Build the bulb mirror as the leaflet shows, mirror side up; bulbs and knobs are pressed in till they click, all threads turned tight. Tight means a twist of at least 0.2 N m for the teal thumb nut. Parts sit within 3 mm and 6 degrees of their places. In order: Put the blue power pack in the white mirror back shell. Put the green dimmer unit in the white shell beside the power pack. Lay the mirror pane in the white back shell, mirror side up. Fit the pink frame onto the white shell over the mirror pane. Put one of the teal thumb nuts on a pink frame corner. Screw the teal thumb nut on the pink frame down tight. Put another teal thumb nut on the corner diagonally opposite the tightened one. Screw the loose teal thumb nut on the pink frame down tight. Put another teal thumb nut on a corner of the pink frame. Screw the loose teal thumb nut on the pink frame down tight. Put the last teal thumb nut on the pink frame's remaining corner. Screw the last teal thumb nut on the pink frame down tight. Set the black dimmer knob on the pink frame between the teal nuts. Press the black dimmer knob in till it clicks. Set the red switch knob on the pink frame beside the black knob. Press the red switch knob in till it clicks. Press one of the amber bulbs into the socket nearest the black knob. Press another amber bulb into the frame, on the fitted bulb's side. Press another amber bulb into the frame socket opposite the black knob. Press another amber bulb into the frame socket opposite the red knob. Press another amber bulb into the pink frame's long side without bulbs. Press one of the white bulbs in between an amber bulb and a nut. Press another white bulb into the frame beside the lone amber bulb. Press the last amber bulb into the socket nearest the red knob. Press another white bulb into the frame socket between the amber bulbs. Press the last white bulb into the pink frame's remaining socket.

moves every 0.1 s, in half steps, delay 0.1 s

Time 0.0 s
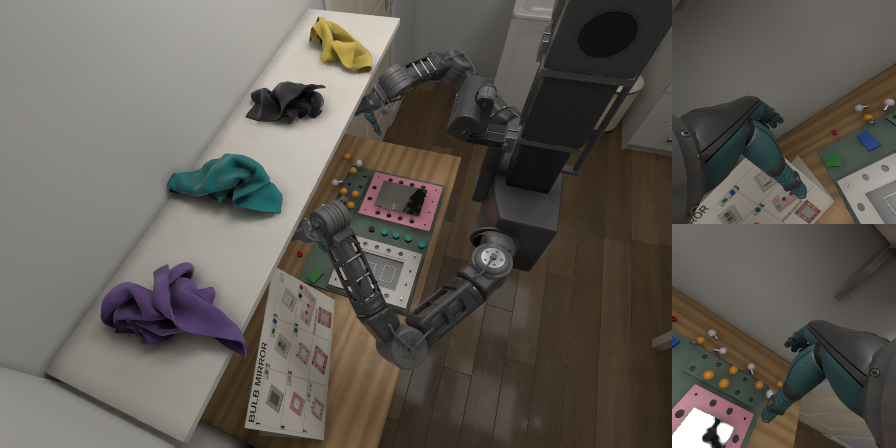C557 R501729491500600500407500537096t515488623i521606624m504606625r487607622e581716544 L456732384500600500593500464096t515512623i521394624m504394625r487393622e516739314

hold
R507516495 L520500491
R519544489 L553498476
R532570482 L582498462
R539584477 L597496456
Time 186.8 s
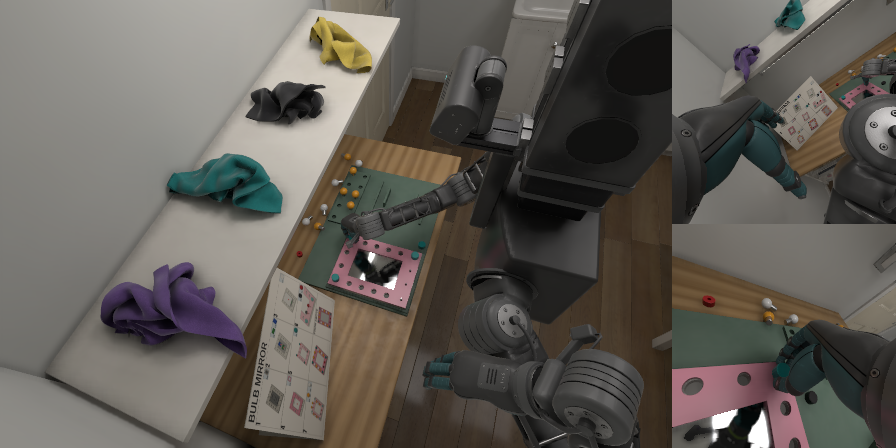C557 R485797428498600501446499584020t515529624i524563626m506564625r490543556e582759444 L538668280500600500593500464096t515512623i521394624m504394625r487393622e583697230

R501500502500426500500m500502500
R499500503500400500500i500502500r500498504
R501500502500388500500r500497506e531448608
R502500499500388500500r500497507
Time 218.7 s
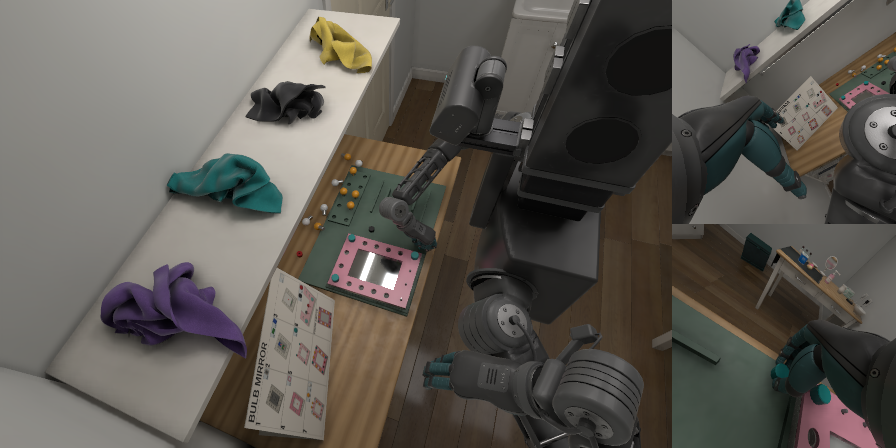C557 R547804420499600500593501463019t515528624i524561625m506562625r490540565e584733484 L538668280500600500593500464096t515512623i521394624m504394625r487393622e584697231

R497456497t501510497i499495498m500494498r500500497
R488436479500494500500r500500497e473488501
R474428446500484500500t500511498r500500497
R459444411500474500500r500500497
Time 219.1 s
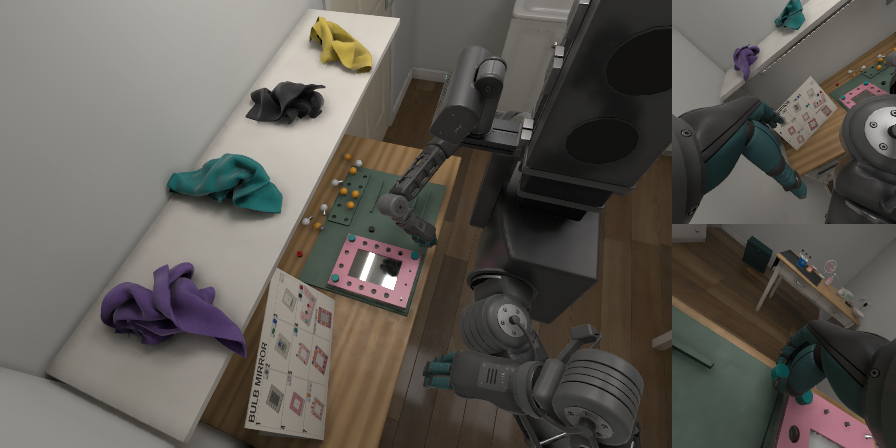C557 R545795417499600500594501465018t516528624i524561625m507562625r490540561e582731485 L538668280500600500593500464096t515512623i521394624m504394625r487393622e584697231

R450470386500468500500t501512497m499494498r500501497e380514420
R444492376500466500500i499495499e366502402
R442498376500464500500t501513496m499493497r500501498e369486390
R445500377500464500500t501514496i499493498m500492497r500501499e380474380
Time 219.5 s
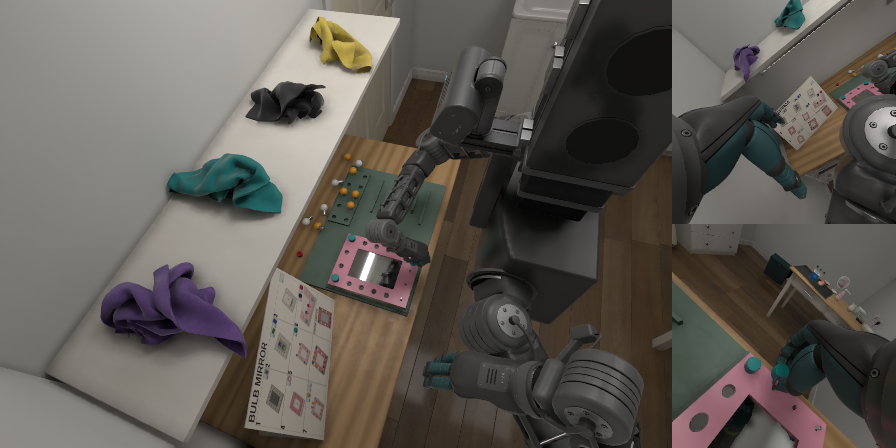C557 R534789393499600500599501488018t516529624i524561625m506562626r490541557e559733469 L538668280500600500593500464096t515512623i521394624m504394625r487393622e584697231

R446500379500466500500e399468373
R455508399498472501500r500501499e433482386
R472522434498480501500r499501499
R487526469
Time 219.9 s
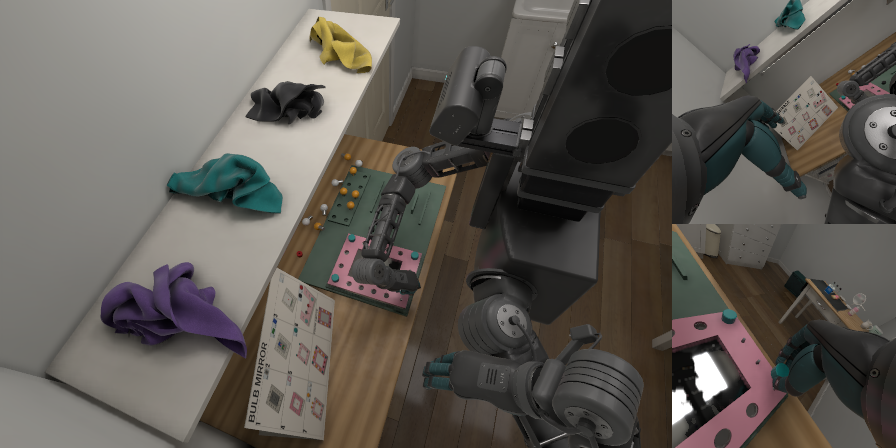C557 R524790370500600500599500511017t516529624i524561625m506562626r490542556e538728444 L538668280500600500593500464096t515512623i521394624m504394625r487393622e584697230

R494514489499496503500
R499504498
hold
hold
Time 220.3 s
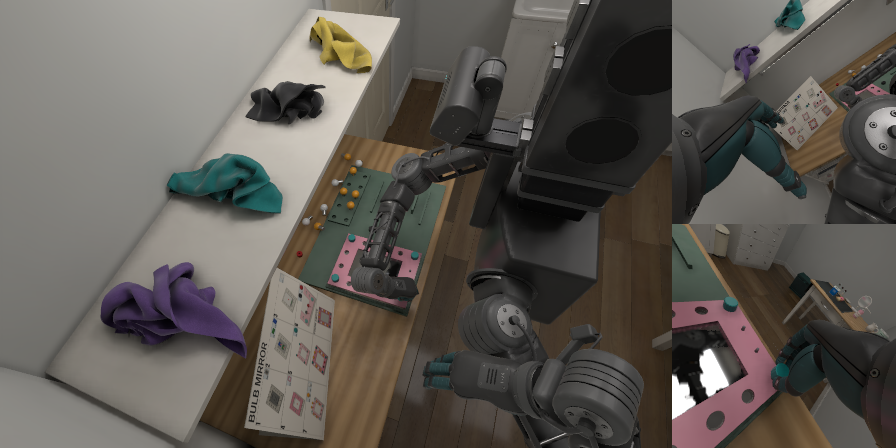C557 R523793368499600500599501514017t516529624i524561625m506562626r489543556e536729438 L538668280500600500593500464096t515512623i521394624m504394625r487393622e584697230

R502504499
R502508499
R502510499
R500510500
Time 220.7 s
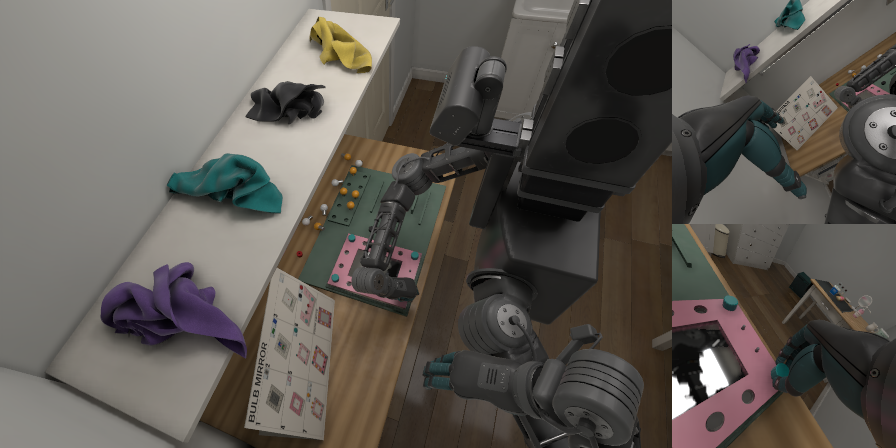C557 R523794368499600500599501514017t516529624i524561625m506562626r489543556e537729438 L538668280500600500593500464096t515512623i521394624m504394625r487393622e584697230

R500510500
R500510500
R500510500
R498510501
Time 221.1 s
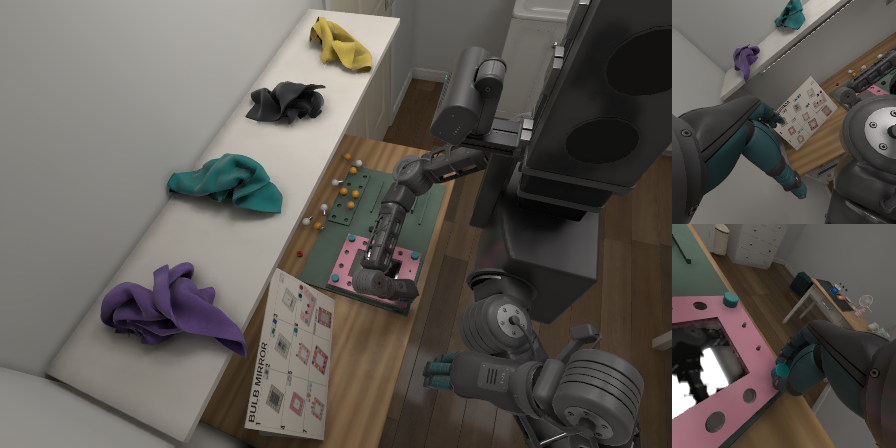C557 R523796368499600500599501514017t516529624i524561625m506562626r489543556e537730438 L538668280500600500593500464096t515512623i521394624m504394625r487393622e584697230

R500506500499500498500
hold
hold
R500502500500502500500
R497502499500506500500
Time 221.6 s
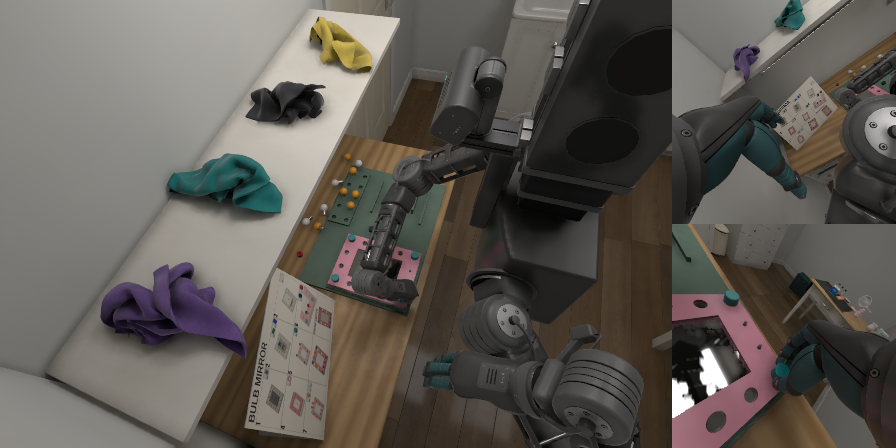C557 R523797368500600499599500514017t516529624i524561625m506562625r489543556e537731437 L538668280500600500593500464096t515512623i521394624m504394625r487393622e584697230

R497502499500520500500
R498502501500536500500
R498502501500564500500
R498502501500590500500
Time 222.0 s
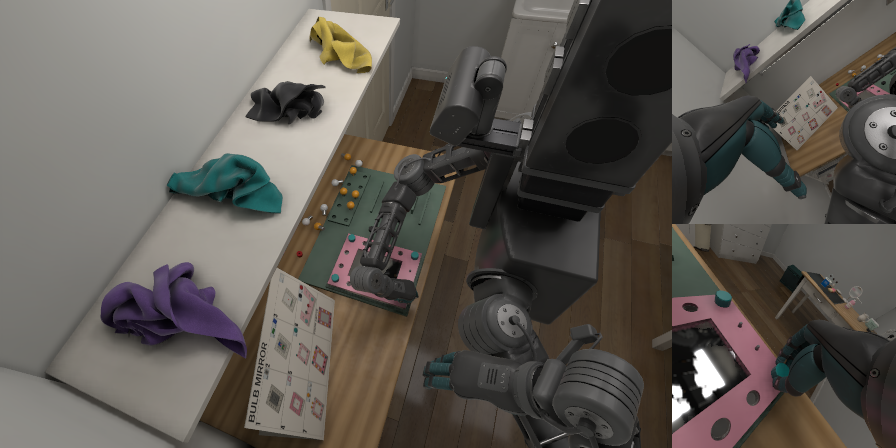C557 R523797368500600500600500500017t516529624i524561625m506562625r489543556e539732440 L538668280500600500593500464096t515512623i521394624m504394625r487393622e584697231

R498502501500604500500e554524574
R499502503500606500500
R499502503500606500500
R499502503500606500500
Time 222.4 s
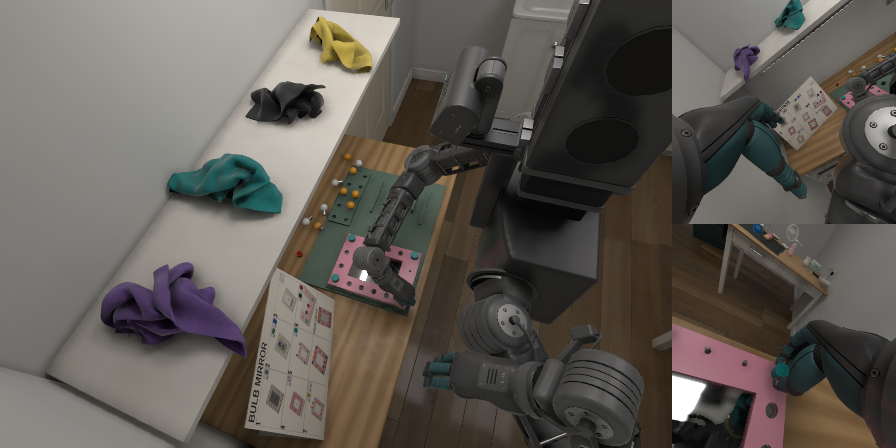C557 R523797368499600500577500437017t515529624i524561625m506562625r489543556e550737454 L538668280500600500593500464096t515512623i521394624m504394625r487393622e584697231

R499502503500606500500
R499504504500606500500
R499502504500606500500
R501502504500606500500
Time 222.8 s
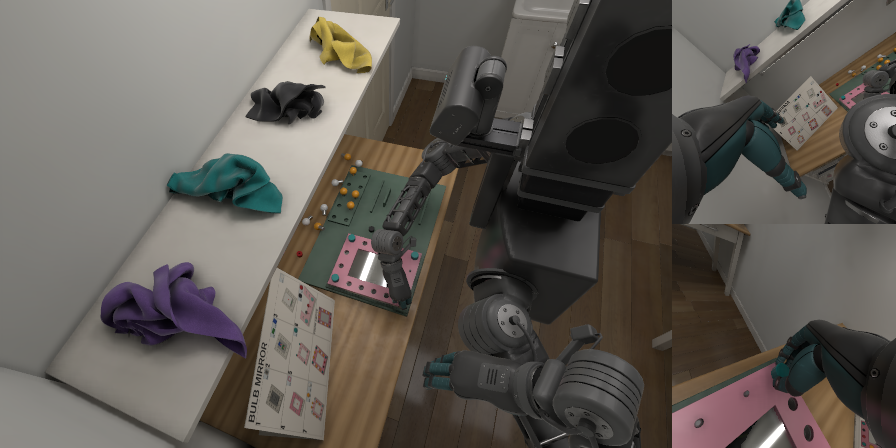C557 R523797368500600500513500401017t515529624i524561625m506562626r489543556e566742465 L538668280500600500593500464096t515512623i521394624m504394625r487393622e584697231

R501504502498608501500e604552488
R501502502500608500500
R503502501500606500500
R503502501500606500500
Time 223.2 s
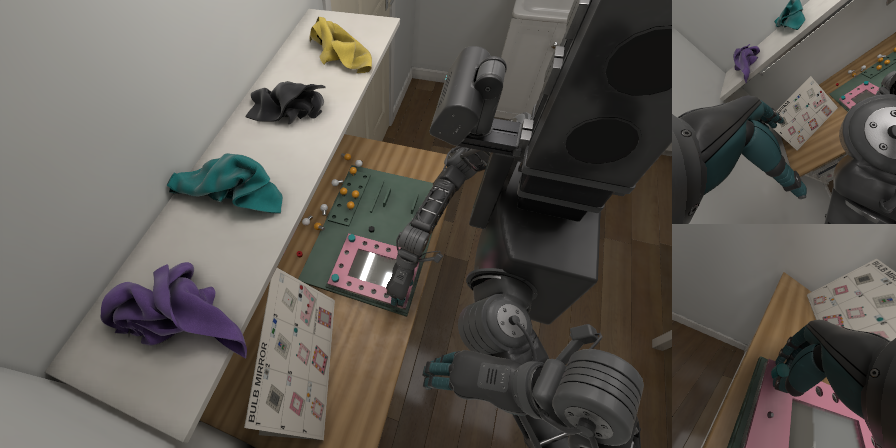C557 R523797368500600500441500420017t515529624i524561625m506562626r489543556e585751463 L538668280500600500593500464096t515512623i521394624m504394625r487393622e584697231

R503502501500608500500
R503502501502608499500m499491496
R503502501502606499500
R503502501502606499500e540520375
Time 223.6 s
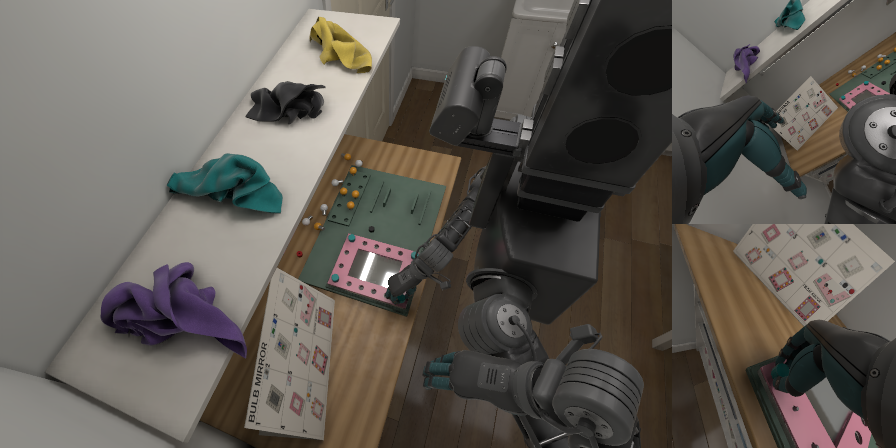C557 R523797368500600499402500483017t515529624i524561625m506562625r489543556e603762444 L538668280500600500593500464096t515512623i521394624m504394625r487393622e584697230

R503502501502608499500
R504502499502600499500
R504502499502564499500
R504502499502526499500
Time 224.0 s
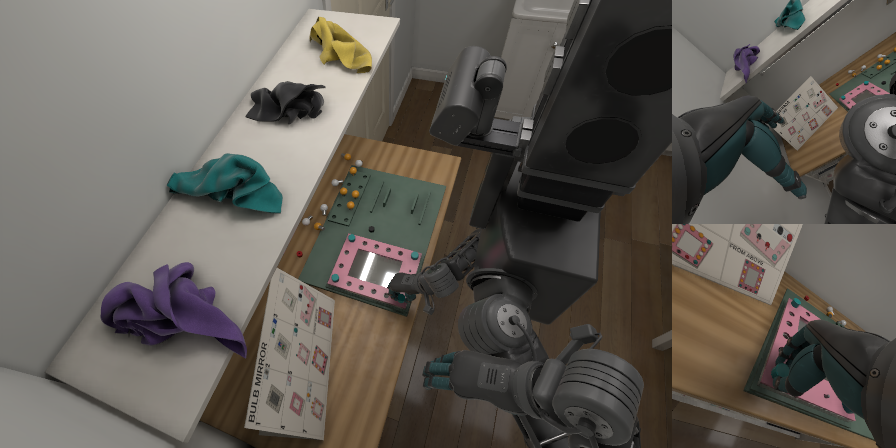C557 R523797368500600499412500547017t515529624i524561625m506562625r489543556e609764418 L538668280500600500593500464096t515512623i521394624m504394625r487393622e584697231

hold
hold
R504502499500498500500t501510498i499495499m500493498
R504502499500494500500t500503499i500498499m500498499
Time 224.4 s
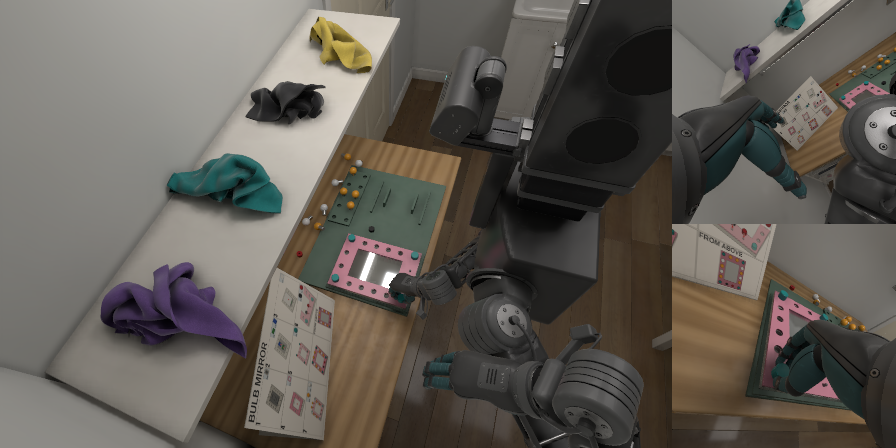C557 R523797368499600500423499563017t515529624i524561625m506562625r489543556e609764413 L538668280500600500593500464096t515512623i521394624m504394625r487393622e584697231

R502502499500482500500t500499500i500501500m500501500e498502529
R502502499499464498500t500497500i500503500m500503500
R503502501500432500500t500496500i500503500m500503500
R501502502500404500500e486496620
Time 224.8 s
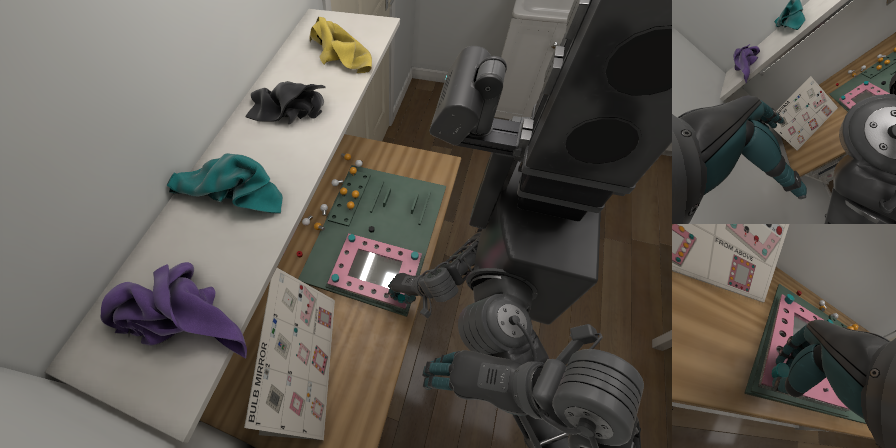C557 R523797368499600500415499552021t516528624i524564625m506564625r489543556e609764419 L538668280500600500593500464096t515512623i521394624m504394625r487393622e584697231

R501500504500390500500t500499500
R499498503498386501500e452472637
R500498500498384501500t500501500
R499498503498386501500
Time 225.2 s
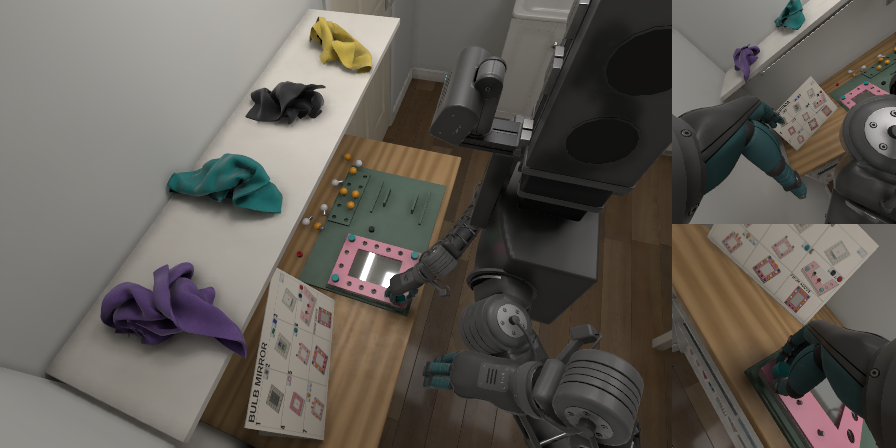C557 R524798368500600501402500480026t515525624i524566625m506566625r489543556e603762444 L538668280500600500593500464096t515512623i521394624m504394625r487393622e584697231

R498498501497386499500i500502500m500501500r500500501
R498500501497386499500
R496498501497386499500
R496498501499386498500r500498504
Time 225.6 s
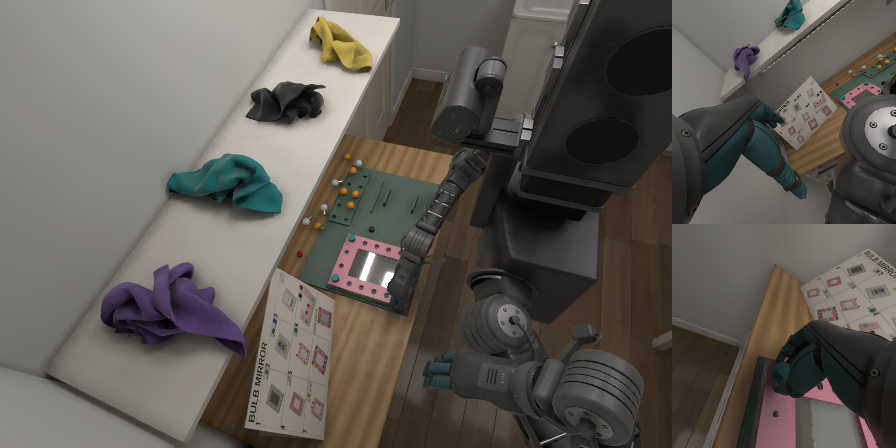C557 R524798368499600501449500414026t515526624i524567625m506567625r489543556e584750464 L538668280500600500593500464096t515512623i521394624m504394625r487393622e584697231

R496498501499386498500r501498506
R497498499497386499500r501498506
R499498498497386499500r500499504
R499498496499384498500m501500500r500500503
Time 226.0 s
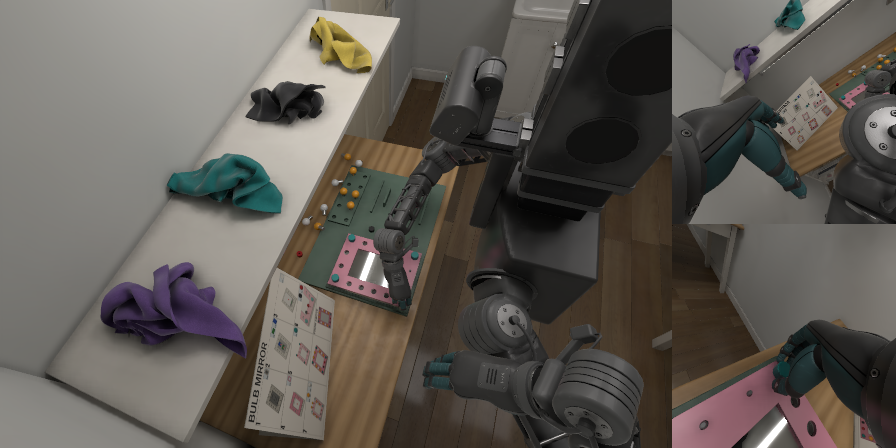C557 R523798368499600501517501402027t515526624i524568625m506567625r490541561e562739465 L538668280500600500593500464096t515512623i521394624m504394625r487393622e584697231

R497498497502384499500r500500502
R497498497502386499500r500500502
R499498498502386499500
R501498497502384499500
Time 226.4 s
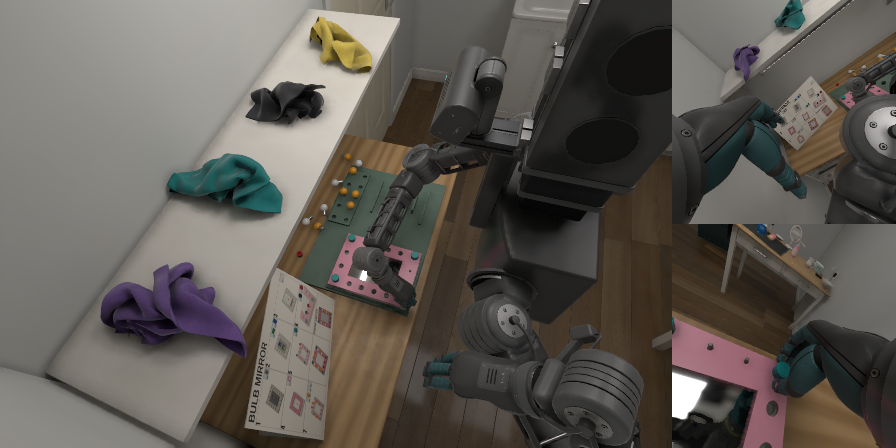C557 R523798368499600500589501455027t515526624i524568625m507567625r490540565e545734450 L538668280500600500593500464096t515512623i521394624m504394625r487393622e584697231

R499500498502384499500e463484416
R499500498502394499500
R501498497502432499500
R498496501503472501500
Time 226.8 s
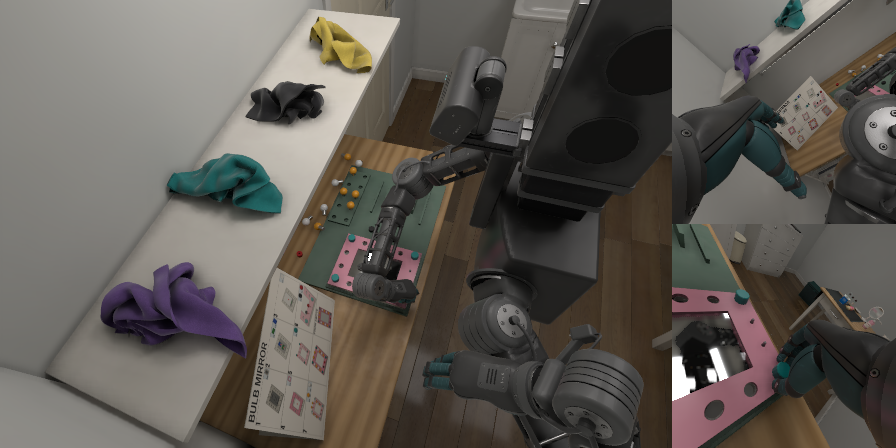C557 R523798368500600499594501533027t515526624i524568625m507567625r490540566e536730433 L538668280500600500593500464096t515512623i521394624m504394625r487393622e584697230

hold
hold
R501500497
hold
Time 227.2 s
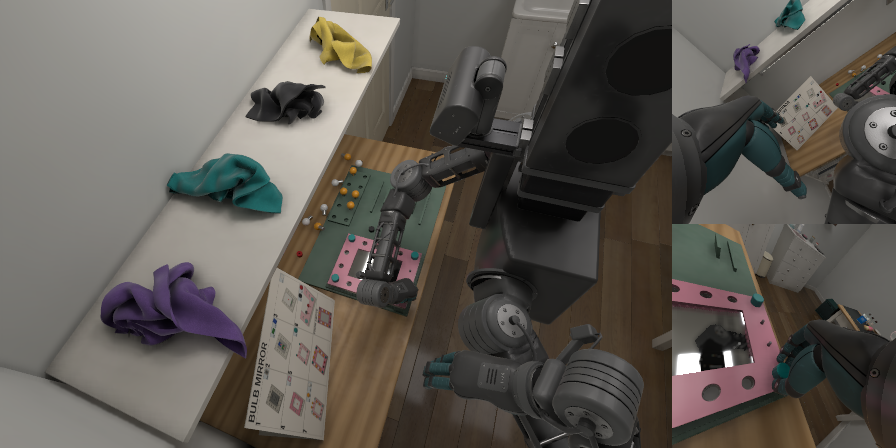C557 R523797368499600500589501545027t515526624i524568625m507567625r490540566e535729431 L538668280500600500593500464096t515512623i521394624m504394625r487393622e584697230

hold
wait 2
R501500497500502500500t500504500i500495500m500495500
R502500499500506500500
R500500500500518500500t500504500i499494500m500495500
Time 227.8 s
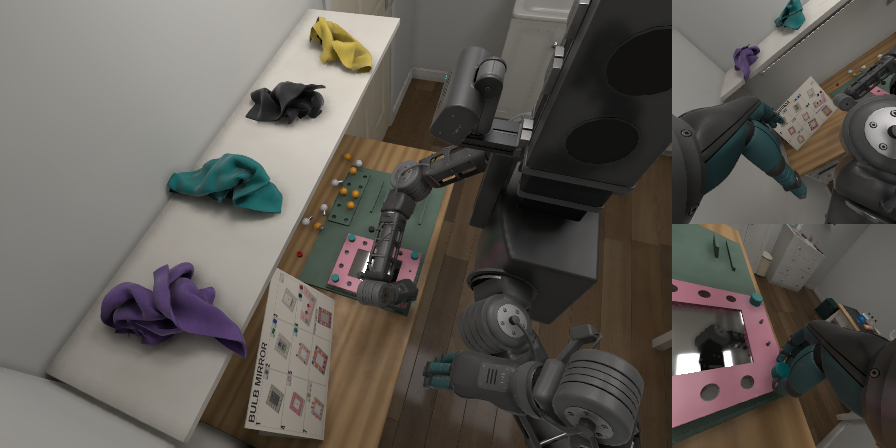C557 R523797367499600500590501544022t515528624i524565626m507565626r490540566e535729431 L538668280500600500593500464096t515512623i521394624m504394625r487393622e584697230

R498502501500536500500t500499500i499499500m500494500
R498502501500568500500t500502499i499498499m500498499
R499500503498596501500t501508498i499495498m499496498r500500498
R499500503498610501500t502514497i499492498m499494497r500500497
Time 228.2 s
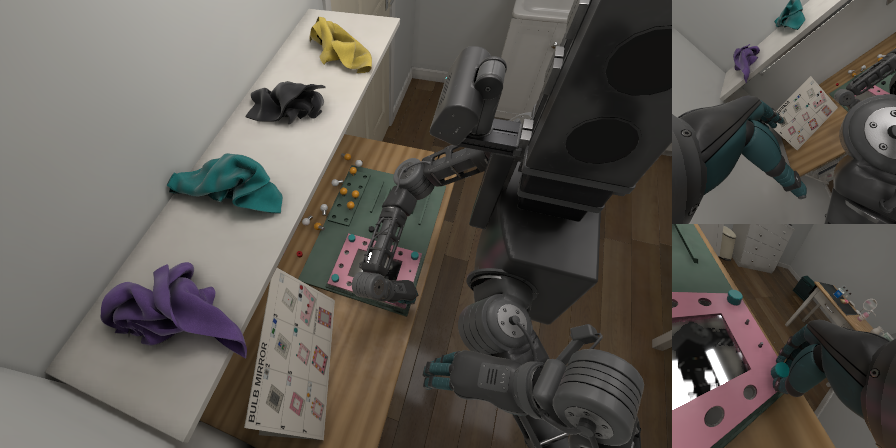C557 R523798367499600500600501509020t515528624i524564625m507562626r490540566e538732435 L538668280500600500593500464096t515512623i521394624m504394625r487393622e584697231

R501500502500614500500t502514496m499493497
R501500502499614498500i499492498m500493497r500500497
R501500502497614499500t503514496m500493497r500500497
R501500502498614501500
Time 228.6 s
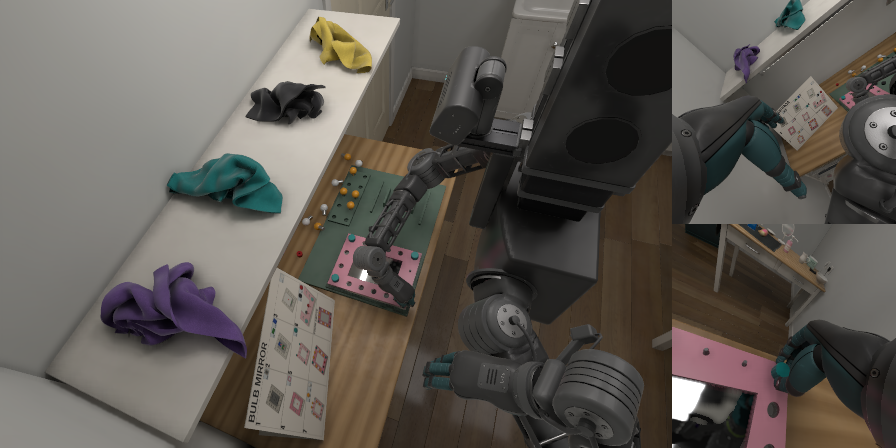C557 R523798368500600500574501433017t514530624i524563626m506562625r490540562e550739451 L538668280500600500593500464096t515512623i521394624m504394625r487393622e584697230

R503500501500614500500r500501497
R503500501500614500500
R503500501498614501500
R504500501498614501500r500501498
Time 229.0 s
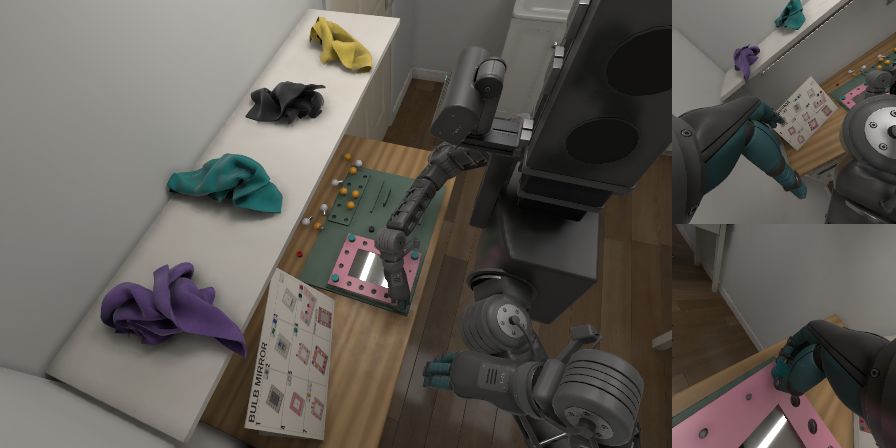C557 R523798368500600501501501400017t514530624i524563626m506562625r490541559e569745463 L538668280500600500593500464096t515512623i521394624m504394625r487393622e584697230

R504500501500614500500
R504500499500614500500
R504500499501614502500r500501498
R503500497501614502500
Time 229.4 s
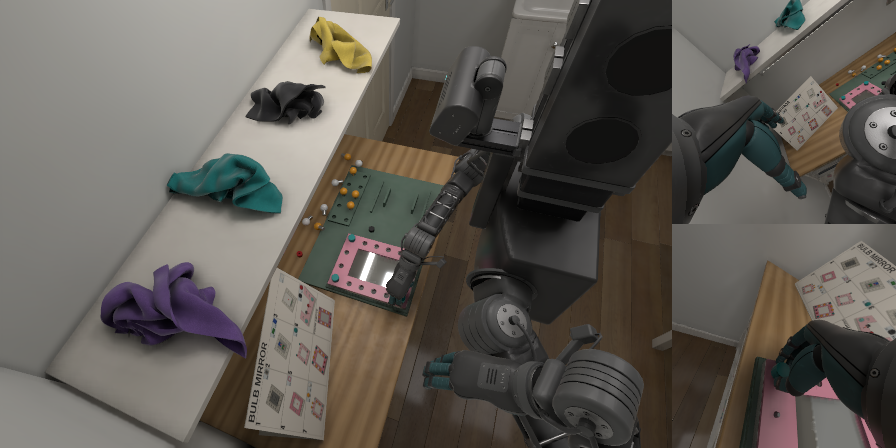C557 R523798368500600500427500431017t514530624i524563626m506562625r490542557e590754460 L538668280500600500593500464096t515512623i521394624m504394625r487393622e584697230

R503500497500614500500
R503500497500614500500
R503500497502616499500
R502500495502616499500e530508353
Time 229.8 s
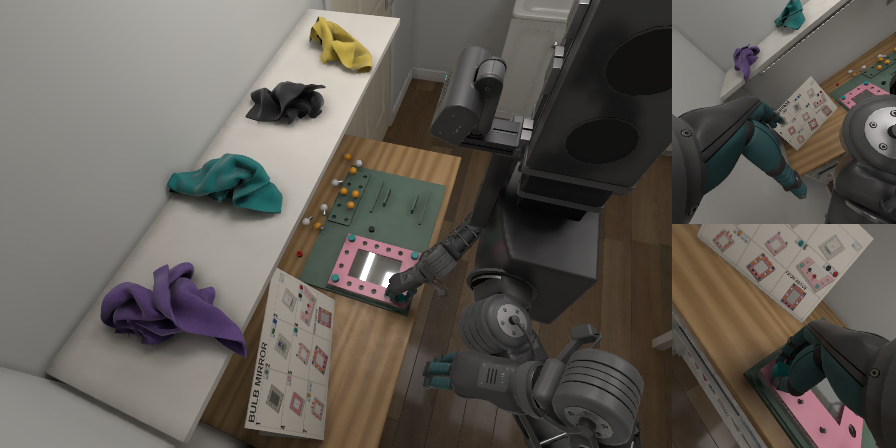C557 R523798368500600499400500506017t514530624i524563626m506562625r490543555e609763437 L538668280500600500593500464096t515512623i521394624m504394625r487393622e584697231

R502500495502608499500
R503500497503568501500
R501500496502526499500
R501500497502504499500t505513497
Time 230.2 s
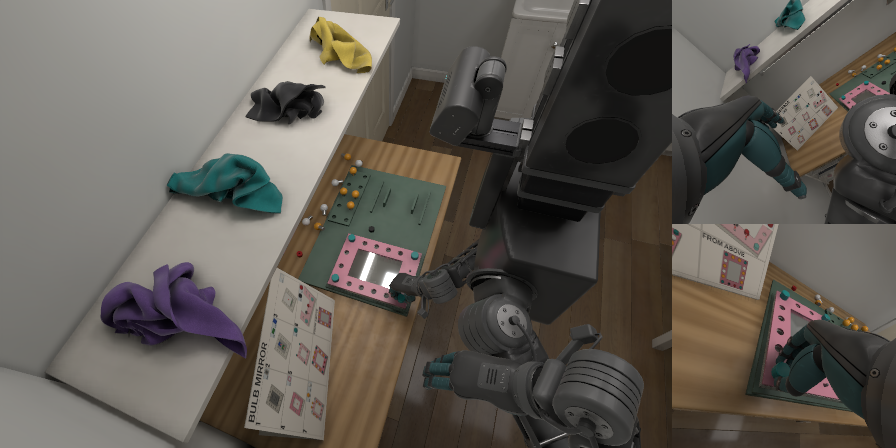C557 R524798368499600499422500563017t514530624i524563626m506562625r490543555e613763412 L538668280500600500593500464096t515512623i521394624m504394625r487393622e584697231

hold
hold
R501500497500498500500t503510497i499494498m500494498
R501500497500494500500t501503499i500498499m500498499
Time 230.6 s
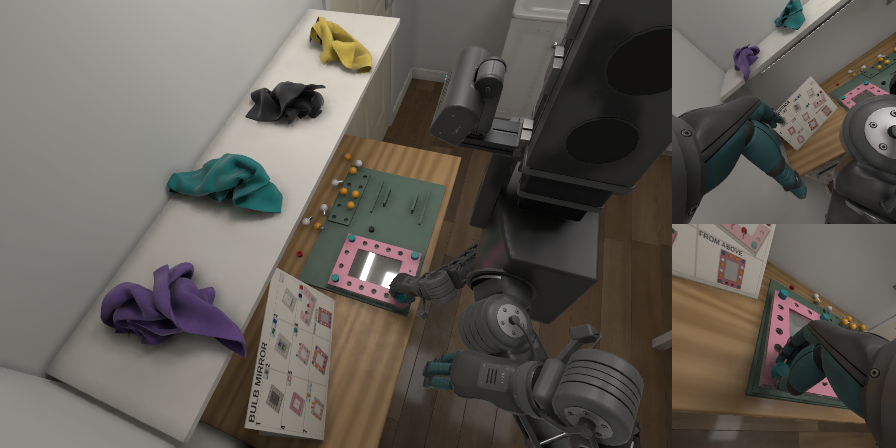C557 R524798368499600500422499563017t515530624i524563626m506562625r490543555e613763411 L538668280500600500593500464096t515512623i521394624m504394625r487393622e584697230

R501500497500480500500t500499500i500501500m500501500
R501500497500464500500t499497500i500503500m500503500
R499500498500432500500t499496500i500503500m500504500e494504583
R499500498500404500500t500497500
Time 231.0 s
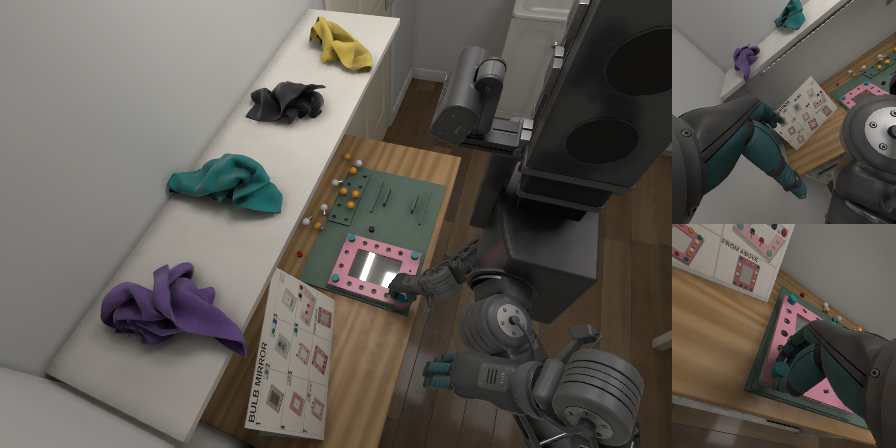C557 R524798368499600500412499547023t515528624i524566626m506565626r490543555e613764415 L538668280500600500593500464096t515512623i521394624m504394625r487393622e584697230

R499500503500390500500t500499500e467490638
R501500502500386500500
R499498503498386501500i500501500m500501500r500499502
R498498501498386501500r500499505
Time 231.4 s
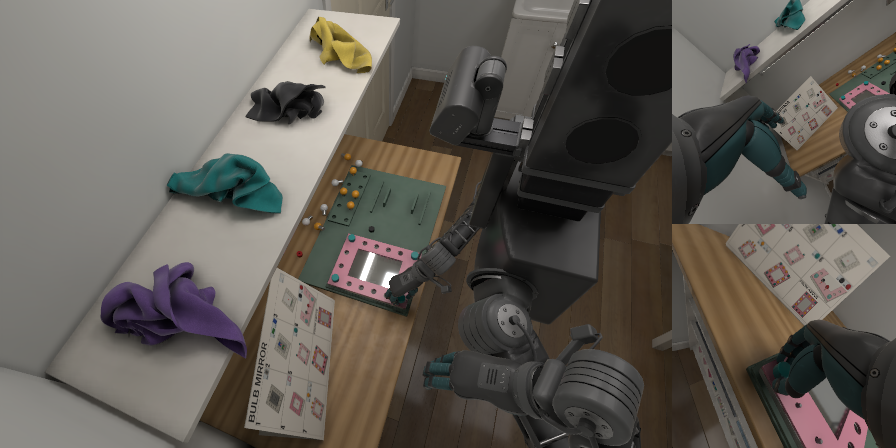C557 R524798368500600501402500479026t515526624i524567626m506567625r490543555e606762441 L538668280500600500593500464096t515512623i521394624m504394625r487393622e584697231

R498498501498386501500r500499505
R497500503499386498500r500499505
R497500503499386498500r500499504
R496498501499388498500r500499504
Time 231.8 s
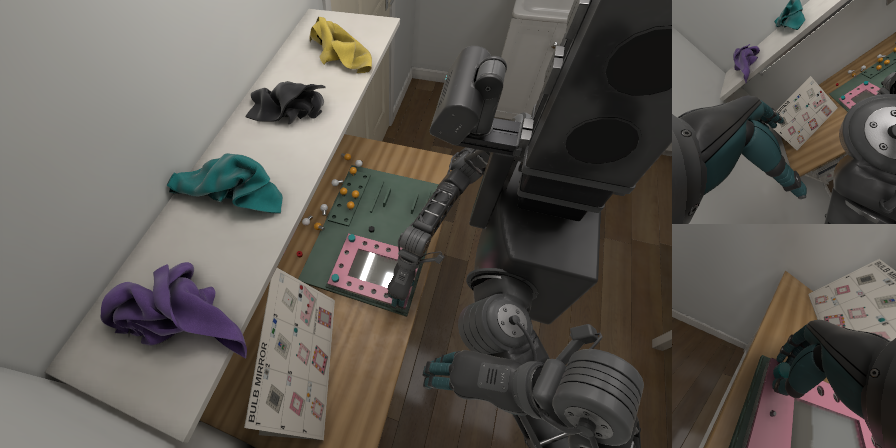C557 R524798368499600501458501409027t515526624i524568626m506568626r490541562e587752462 L538668280500600500593500464096t515512623i521394624m504394625r487393622e584697231

R497498499499388498500
R497500499499386498500r500500502
R497500497499384498500
R497498497499384498500r500500501
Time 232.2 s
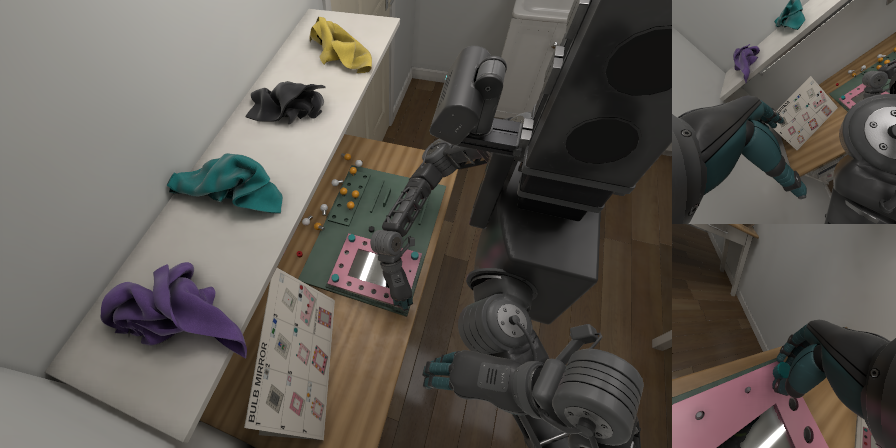C557 R523798368498600500537501407027t515526624i524568626m506568626r490540565e564742463 L538668280500600500593500464096t515512623i521394624m504394625r487393622e584697231

R499498496499386498500
R499498498502386499500
R499500498502384499500
R499500498502384499500
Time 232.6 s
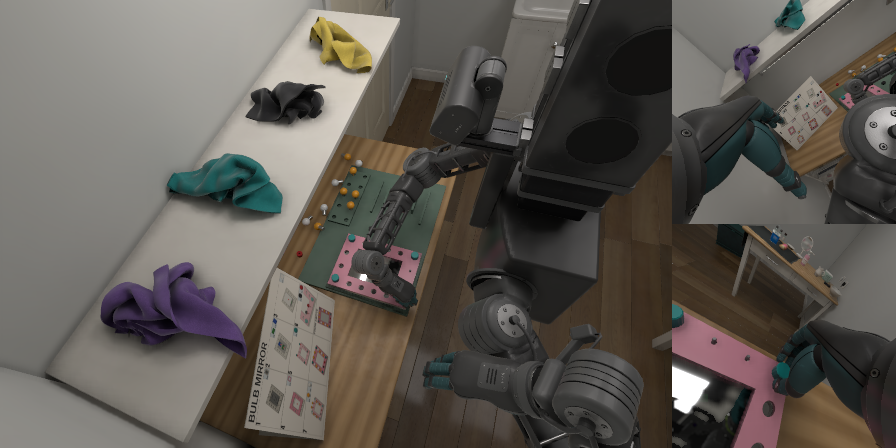C557 R523798368499600499593501464027t515526624i524568626m506568626r490540566e547736449 L538668280500600500593500464096t515512623i521394624m504394625r487393622e584697231

R499500498502386499500
R499498498503394501500e470484430
R499498498503432501500
hold
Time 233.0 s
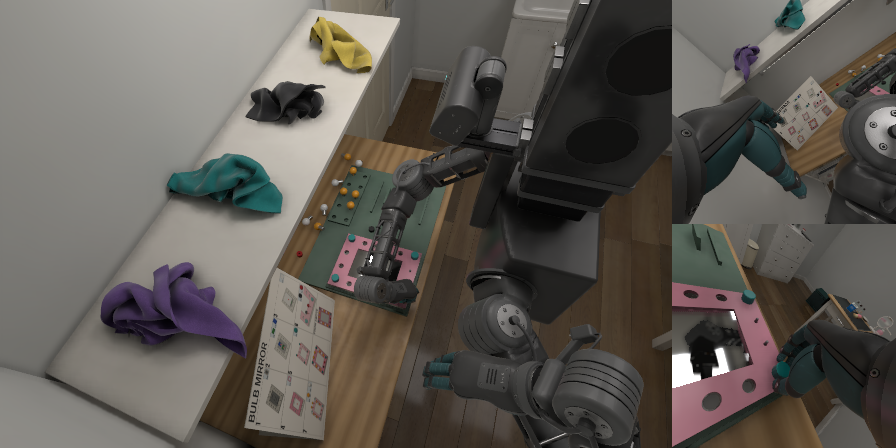C557 R523798367499600499594501534027t515526624i524568626m506568626r490540566e537731433 L538668280500600500593500464096t515512623i521394624m504394625r487393622e584697231

R498500501503494501500
hold
R499498498500500500500
Rt500504501i499494500m500494500
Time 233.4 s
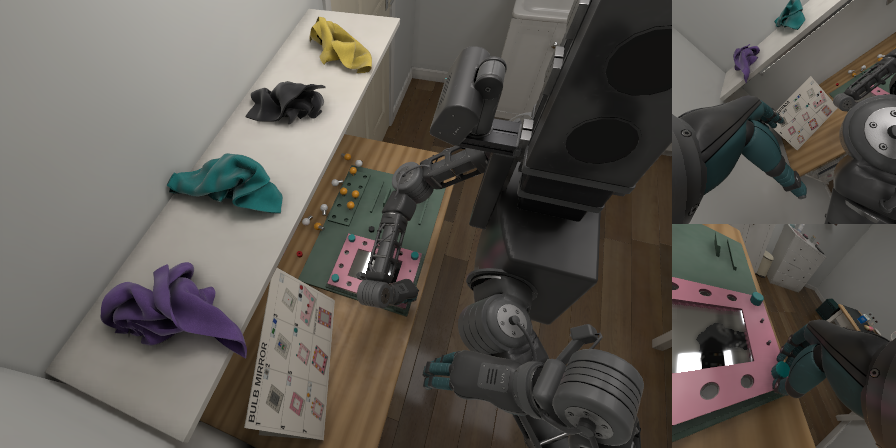C557 R523798367499600500589501545027t515526624i524568626m506568626r490540566e536731431 L538668280500600500593500464096t515512623i521394624m504394625r487393622e584697230

R500500500500502500500
R502500499500506500500t500505500i500494500m500494500
R500500500500518500500i500499499m500500499
R500500500500536500500t501507498i499496498m500497498
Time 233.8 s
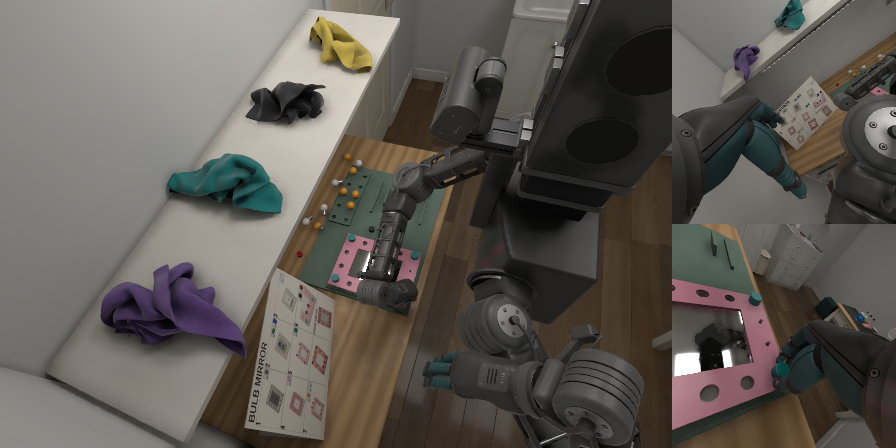C557 R523798367499600500591501542020t515529625i524564626m506563626r490540566e536731431 L538668280500600500593500464096t515512623i521394624m504394625r487393622e584697230

R500502500500568500500t502512497i499493498m500494498r500500497
R500500500500596500500t503515495i499491497m500492497
R501500502500610500500r500500497
R501500502500614500500t503515496i498491498r500500497
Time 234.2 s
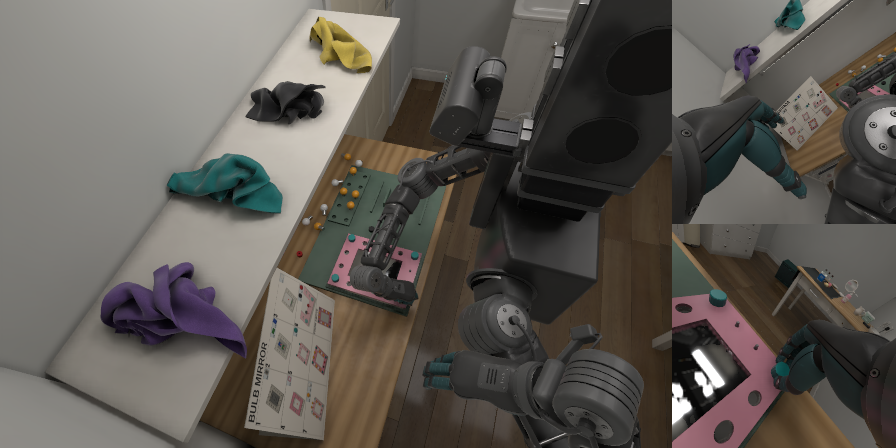C557 R523798367499600500599501489017t514530624i525563625m506562625r490540563e542735439 L538668280500600500593500464096t515512623i521394624m504394625r487393622e584697230

R501500502497614499500t503515496
R501500502497614499500m499495498r500500497
R501500502500612500500
R503500501500612500500r500501497
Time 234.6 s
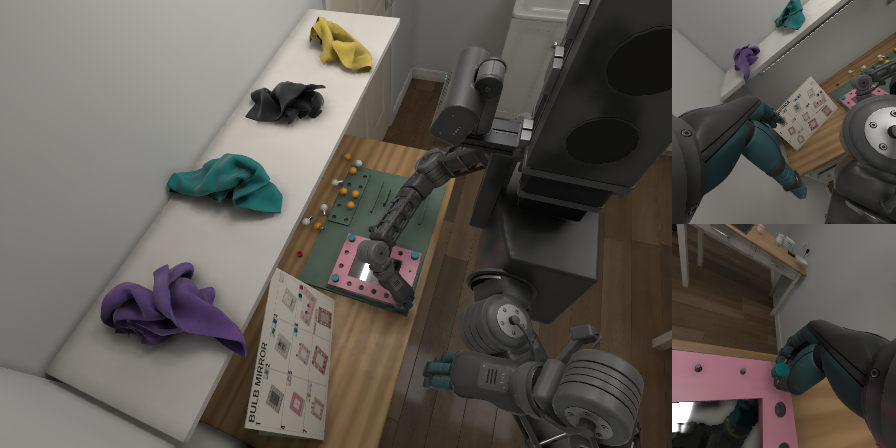C557 R523798368500600500559500419017t514530624i524563626m506562625r490541560e557743454 L538668280500600500593500464096t515512623i521394624m504394625r487393622e584697230

R503500501498614501500
R503500501498614501500
R504500499500612500500r500501498e609538501
R504500499501612502500
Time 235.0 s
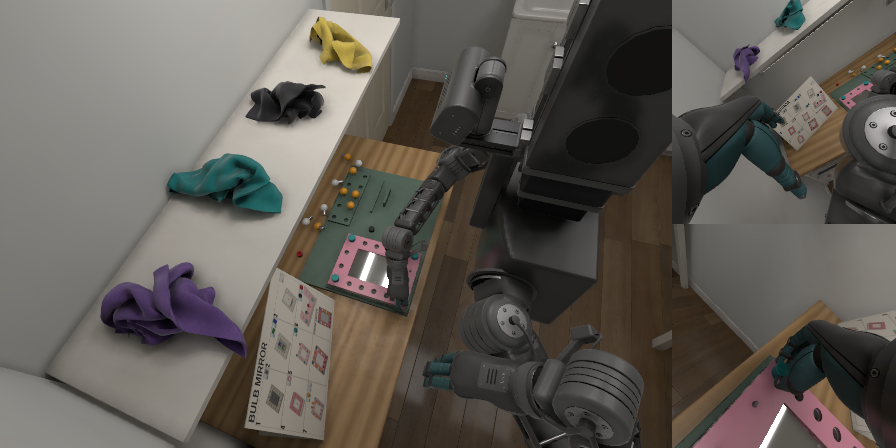C557 R523798368500600500481500402017t514531624i524564626m506562625r490542557e576749463 L538668280500600500593500464096t515512623i521394624m504394625r487393622e584697230

R503500497501614502500
R503500497501614502500
R503500497500614500500t505515496i498491497r500501500
R501500497500614500500
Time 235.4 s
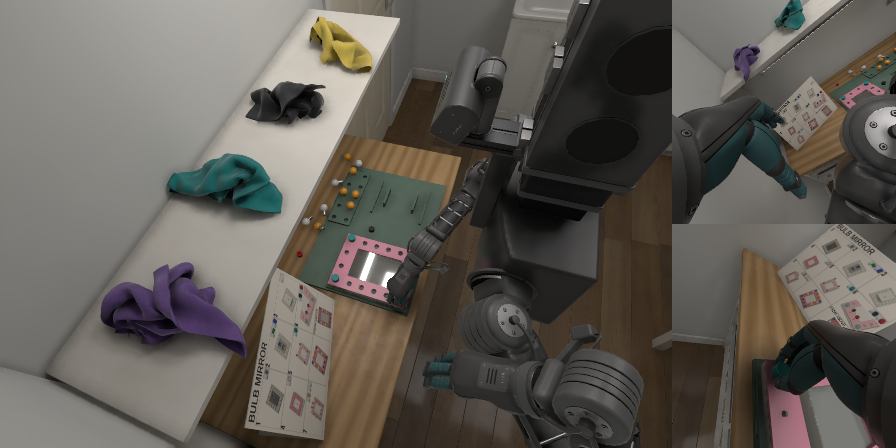C557 R523798368500600499415500447017t513531624i524563626m506562625r490542556e599758453 L538668280500600500593500464096t515512623i521394624m504394625r487393622e584697231

R501500497502616499500
R501500497504616499500e549512354
R501500496504614499500
R501500496503606501500
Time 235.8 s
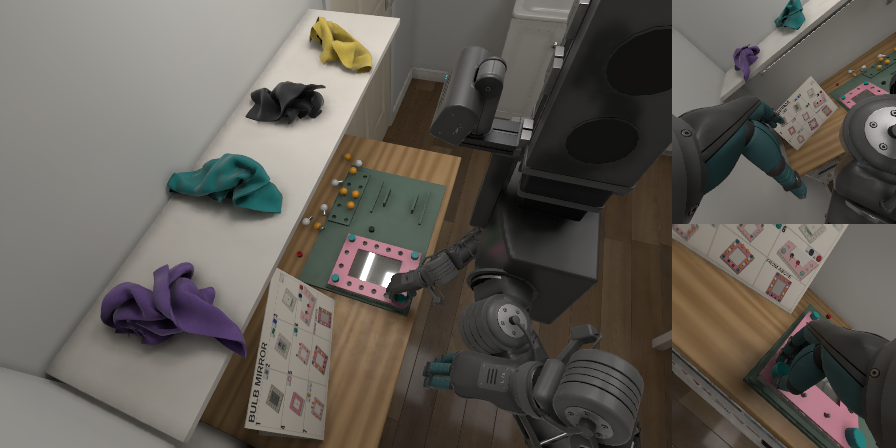C557 R523798368500600499404501527017t514531625i524564626m506562625r490543556e615764425 L538668280500600500593500464096t515512623i521394624m504394625r487393622e584697231

R502500495503568501500
R501500497502526499500
R501500497502504499500
hold
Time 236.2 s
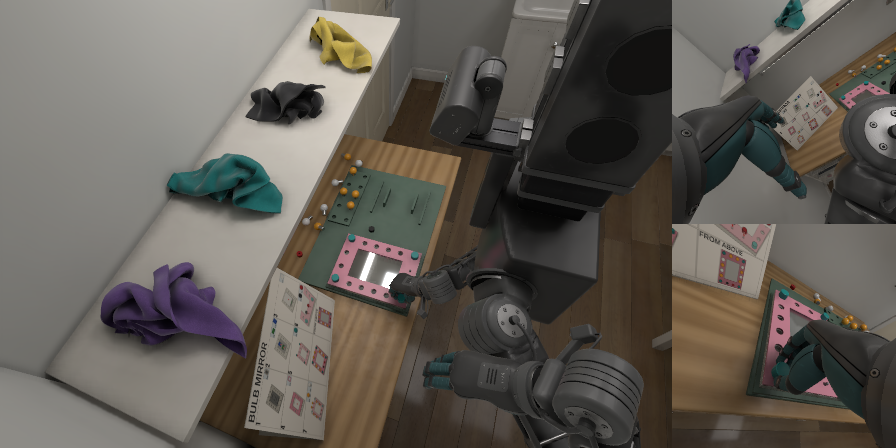C557 R524798368499600499422500563017t514531625i524564626m506562625r490543556e616762407 L538668280500600500593500464096t515512623i521394624m504394625r487393622e584697231

hold
R501500497500498500500t503511497i499492498m500496499
R501500497500494500500t501504499i500497499m500499499
R501500497500482500500t500499500i500501500m500501500
R499500498500464500500t500497500i500503500m500503500e497508546
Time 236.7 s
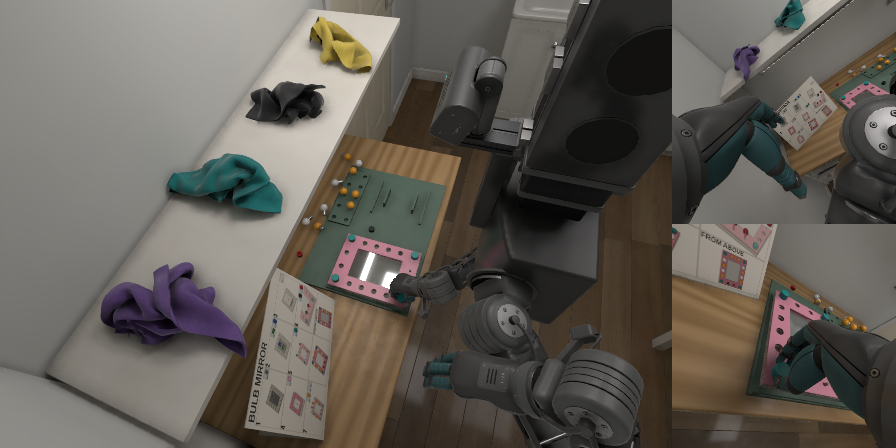C557 R524798368499600500421499562018t514531625i524564626m505563625r490543556e616762407 L538668280500600500593500464096t515512623i521394624m504394625r487393622e584697231

R500500500500432500500t500495500i499504500m500504500
R498500501500404500500
R501500502500388500500e469498637
R499500503500386500500i500500499r500499502
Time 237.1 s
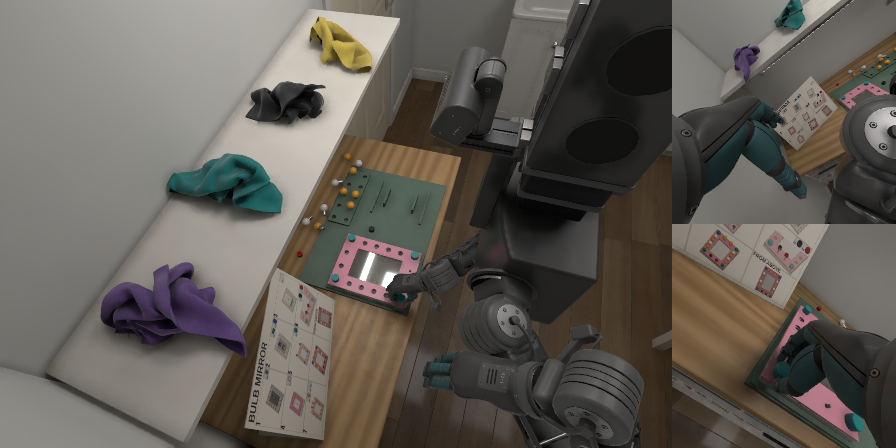C557 R524798368500600500402500521026t514526625i523569626m505567625r490543556e616764423 L538668280500600500593500464096t515512623i521394624m504394625r487393622e584697230

R499498503498386501500i500499500r500499505
R498498501498386501500m501500500r500499505e408464627
R497498503498386501500r500499505
R495500504499386498500t501500500r500499504
